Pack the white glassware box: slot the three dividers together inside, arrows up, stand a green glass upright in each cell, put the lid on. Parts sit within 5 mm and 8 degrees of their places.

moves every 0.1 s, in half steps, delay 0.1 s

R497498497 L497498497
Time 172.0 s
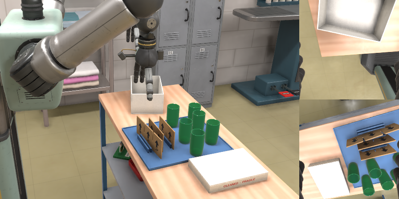C527 R500636539499600501480499598126t500425645i523574647m500574647r477574647e497545465 L486633661500600500520500402126t500576645i523426647m500426647r477426647e413543655

B499499497
B498498490
R499500496 B496496479
B494494469
B492492459
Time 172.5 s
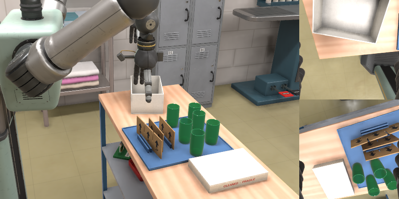C527 R500636533499600500484500599126t500425645i523574647m500574647r477574647e494545461 L491634656500600500516500401126t500576645i523426647m500426647r477426647e416543654

B490491450
B489489442
B487488436
R498498499 B486487431
B485486425
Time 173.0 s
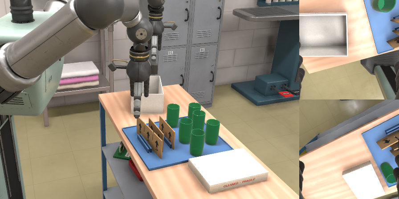C527 R494636505499600501505499600126t500425645i523574647m500574647r477574647e475545438 L511634627500600500495500400126t500576645i523426647m500426647r477426647e436543642

B485486424
B484485420
B483485419
L498496499 B484486422
B484486423
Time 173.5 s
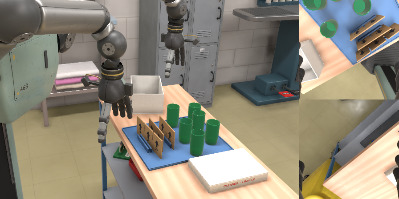C527 R476636469500600501534499594126t500425645i523574647m500574647r477574647e439545411 L528633581500600500466500406126t500576645i523426647m500426647r477426647e460543618

B486486427
B487487432
B488489439
B489490447
B491491455
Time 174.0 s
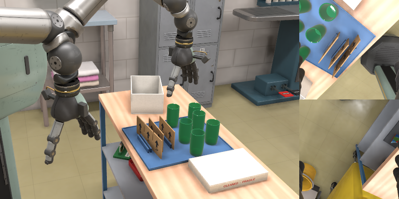C527 R453636443500600501557499582126t500425645i523574647m500574647r477574647e400545396 L531633538500600500443500418126t500576645i523426647m500426647r477426647e476543590

B493493464
B495495474
B497497484
hold
hold
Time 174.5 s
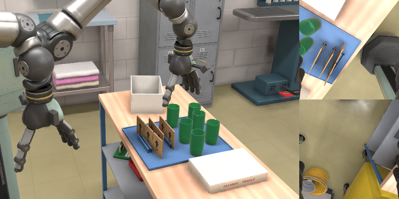C527 R441636435500600501565499576126t500425645i523574647m500574647r477574647e381545393 L529633521500600500435500424126t500576645i523426647m500426647r477426647e480543576

B500500500
L495500504500494500500t500496500i500504500m500504500r500504500
L490500507500486500500t500493500i500508500m500508500r500508500
L485504514501478498500t500490500i500510500m500510500r500510500
L484508523501472498500t500489500i500510500m500510500r500510500
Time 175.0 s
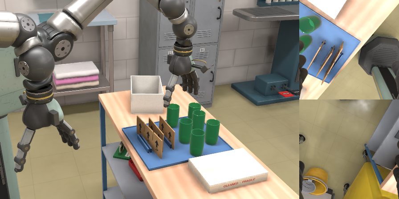C527 R441636435500600501565499576126t500425645i523574647m500574647r477574647e381545393 L529634522500600500440500420121t500571645i523432647m500432647r477432647e480543577

L483510528502466499500t500491500i500510500m500510500r500510500e493506519
L483508528502464499500t500492500i500510500m500510500r500510500e489496511
L482508524502464499500t500494500i500511500m500511500r500511500e489498513
L480508524502462499500t500494500i500511500m500511500r500511500e493506519
L480510526502462499500t500493500i500511500m500511500r500511500e492504517
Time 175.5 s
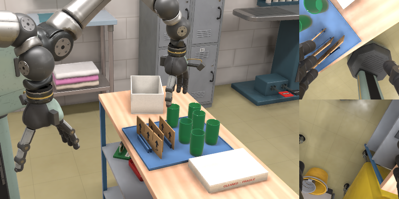C527 R441636435500600501565499576126t500425645i523574647m500574647r477574647e381545393 L525637529501600501469502405093t500558646i523448647m500448647r477448647e477545583

L483510528502464499500t500492499i500511500m500511500r500511500e487496512
L483508528502464499500t500491499i500512500m500512500r500512500e487498514
L482508526502464499500t500491500i500512500m500512500r500512500
L482508526502464499500t500490500i500512500m500512500r500512500
L483510528502464499500t500490500i500512500m500512500r500512500e491502513
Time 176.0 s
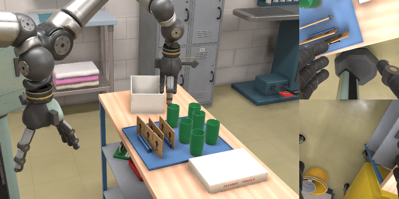C527 R441636435500600501565499576126t500425645i523574647m500574647r477574647e381545393 L521640537500600503503503400065t500548645i523465647m500465647r477465647e474546588

L482510526502464501500t500490500i500512500m500512500r500512500e487492506
L482508526502464501500t500490500i500512500m500512500r500512500e488496510
L480508526502462499500t500489500i500506500m500506500r500506500e490508517
L482508526502464499500t500488500i500506500m500506500r500506500e491512521
L482510526500464500500t500488500e493512519
